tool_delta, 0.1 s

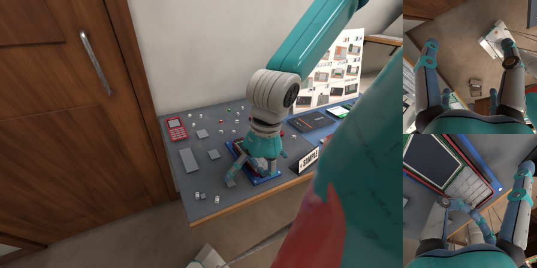R 149 334 222, 10 99 -11, 35 -14 -93, 3, tips 0 -8 111, 92 0 112, 0 9 111, -92 0 112. L -407 -36 42, 0 100 0, 71 0 71, 126, tips 0 73 123, 73 0 123, 0 -73 123, -73 0 123. Base. Head -45 43. Camera 1162, 0 68 73, 100 0 0

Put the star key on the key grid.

R500500500500500500505t500497500i502500499m500502500r500500500 L500500500 B500500500
